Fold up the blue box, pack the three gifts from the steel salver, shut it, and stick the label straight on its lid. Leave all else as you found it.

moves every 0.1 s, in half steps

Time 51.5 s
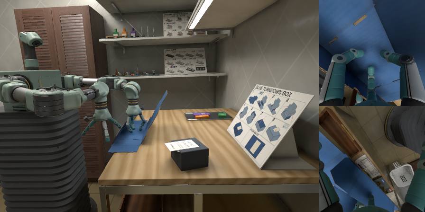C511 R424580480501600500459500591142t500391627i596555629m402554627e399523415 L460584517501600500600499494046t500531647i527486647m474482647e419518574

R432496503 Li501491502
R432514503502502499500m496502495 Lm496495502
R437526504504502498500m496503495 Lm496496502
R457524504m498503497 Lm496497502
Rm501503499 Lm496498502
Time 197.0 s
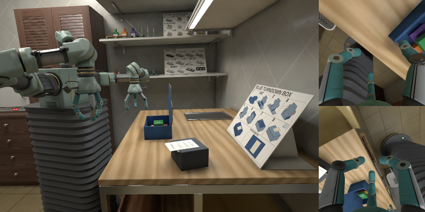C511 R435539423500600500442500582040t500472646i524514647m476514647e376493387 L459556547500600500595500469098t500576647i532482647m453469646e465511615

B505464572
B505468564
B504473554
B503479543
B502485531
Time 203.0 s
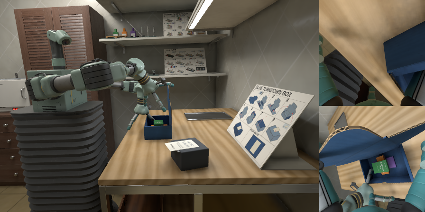C511 R501541498553577535436564457142t500391627i594554630m406555629e445501412 L466586532486599501599514495142t500610627i594445630m407446630e452529598

R453522501502500499500
R456530502504500498500 L494514501
R465542502504500496500t500499500 Lt500498501
R479552504504502496500
R496562502503502496500
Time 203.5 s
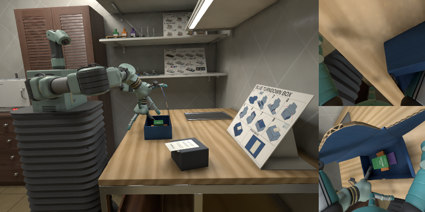C511 R493544499559571539442571460142t500390626i594554630m406555629e444505408 L466586532486599500599514495142t500610626i594445630m407446630e452529598

R514568502503502501500 Lt500497501
R527572500502502504500t500501501
R537558502t500501501
R537546502503502501500t500502501 Lt500498501
R528534502
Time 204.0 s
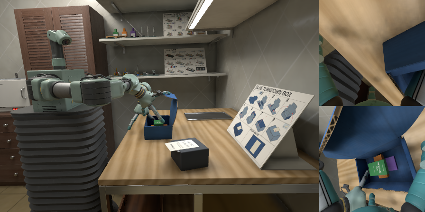C511 R499555500561569540443573462142t500390627i594554630m406555629e444514409 L467586532486599500599514495142t500608627i594445630m407446630e452529598

R518524500 Lt500499501
R506496499497500504500
R498462496494500510500
R496430487490502516500t500502501
R492412475487502520500
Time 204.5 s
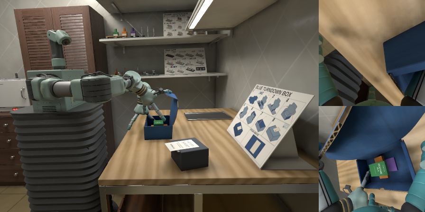C511 R500550499558572538440569460142t500392627i594554630m406555629e445512409 L466586532486599500599514495142t500609627i594445630m407446630e452529598

R492418448487502522500
R491440415487500522500
R494464385487500522500t500499500
R495480370487500520500t500499499
R495488366487500520500e447474439
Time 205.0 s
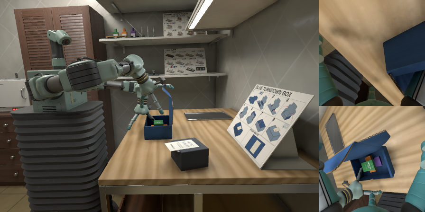C511 R498541479547583530431556454142t500392627i594554630m406555629e438500402 L466586532486599500599514495142t500609627i594445630m407446630e452529598

R495490366486500521500
R495504370482502527500
R493528378477502538500
R492558390469502549500
R492580403462502559500
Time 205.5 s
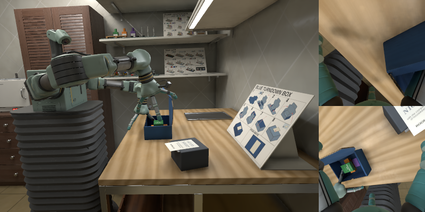C511 R497546453525595517420530449142t500392627i594554630m406555629e431496394 L466586532486599500599514495142t500609627i594445630m407446630e452529598

R491580437463502556500
R493562486470502544500
R494536519480500528500
R497516526
R498504514
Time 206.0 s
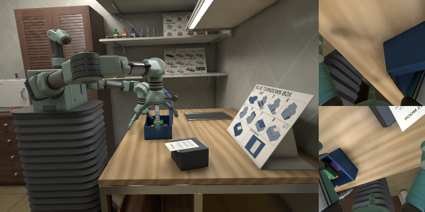C511 R495556450500600500416500446142t500392627i594554630m406555629e440494405 L466586532486599500599514495142t500609627i594445630m407446630e452529598

Lt500497502
hold
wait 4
R501500502
hold
hold
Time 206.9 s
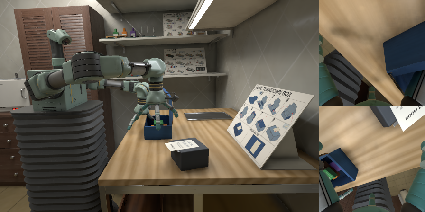C511 R495557450500600500415500447142t500392627i594554630m406555629e440494406 L466586532486599500599514495142t500609627i594445630m407446630e452529598

hold
R496498518500502500500
R487498533500504500500
R472498543500510500500
R458498541500518500500
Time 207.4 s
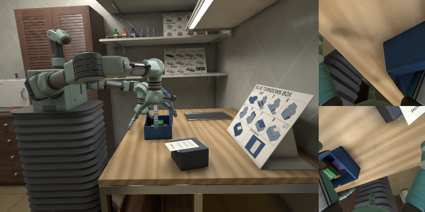C511 R493557455500600500414500450142t500392628i594554630m406555629e441494407 L466586532486599500599514495142t500609627i594445630m407446630e452529598

R448500539500524500500
R444500544500526500500t500498499
R447500551498528501500
R450500556498530501500t500498499
R456500560496530502500
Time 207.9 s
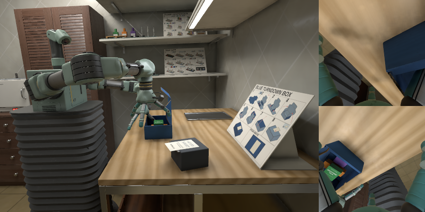C511 R483557463501600501405501470142t500391627i594554630m406555629e440495406 L466586532486599500599514496142t500609627i594445630m407446630e452529598

R460500563498528501500 Lt500497503
R465496564498524501500
R470496564498518501500
R476496568499510503500 Lt500496503
R483496569
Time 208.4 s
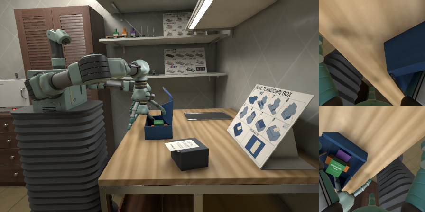C511 R476556475501600500401501485142t500391627i594554630m406555629e444496412 L466586532486599500599514495142t500610627i594445630m407446630e452529598

R494496568
R506496566500500500500 Lt500495503
R523496560
R536496554
R547498541
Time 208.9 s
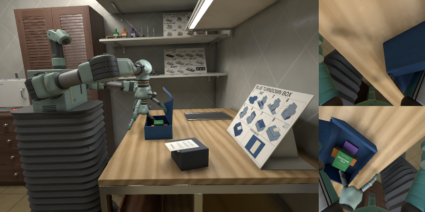C511 R480556488500600500401500486142t500391627i594554630m406555629e449495423 L466586532486599500599514495142t500609627i594445630m407446630e452529598

R552500532
R540500518
hold
Rt500499498 Lt500496503
hold
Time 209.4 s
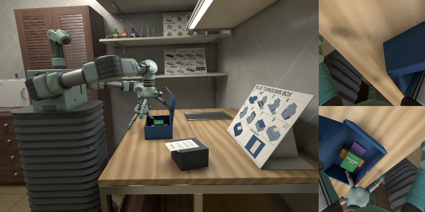C511 R486556491500600500401500486142t500392628i594554630m406555629e452495429 L466586532486599500599514495142t500609627i594445630m407446630e452529598

R500498500
hold
Rt500496497
hold
Rt500495496
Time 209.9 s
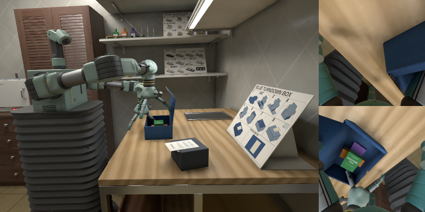C511 R486556491501600500401501486142t500393628i594554630m406555629e452495429 L466586532486599500599514495142t500609627i594445630m407446630e452529598

Rt500495496
R496498500
R476498492t500495495 L492506502
R454498480t500495495 L494496501
R443498462t500494495 L494486501
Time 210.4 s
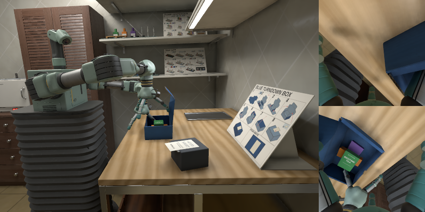C511 R482556489501600500401501486142t500393628i594554630m406555629e451495427 L466586532484599500599516494142t500609627i594445630m407446630e452529598

R443498448t500494494 L496478500
R444498445t500494494 L495472498
R442498451 L497468499
R433500464t500497497 L500466500t500501500
R432502480499500503500t500498499 L501462502t500503498
